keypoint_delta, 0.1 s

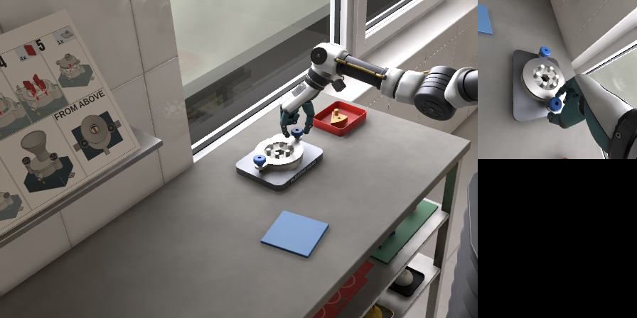R 88 907 1403, -1 100 0, -97 -1 -23, 23, tips 15 20 124, 15 73 126, 6 43 74, -10 40 67, -21 39 60. Base. Camera 972, -4 57 82, 100 8 0

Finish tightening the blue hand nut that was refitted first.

R501499501496500498505500500t500503500i500497500m500500500r500500500l500500500 B500500500
